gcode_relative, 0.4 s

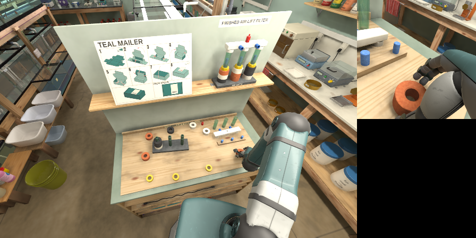R 561 -124 914, 35 25 -90, 71 -70 9, 69, tips 15 5 124, 21 89 125, 4 88 125. Base. Head 14 49. Camera 16 191 1808, 63 15 -76, 23 -97 0

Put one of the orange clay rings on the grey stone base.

G91 G1 X0.4 Y0.2 Z-1.3 A0.0 B0.0 C0.0 S62.0
M100 (thumb) 0.3 6.1 -0.1
M100 (index) 0.0 -5.8 0.0
M100 (middle) 0.0 -5.8 0.0
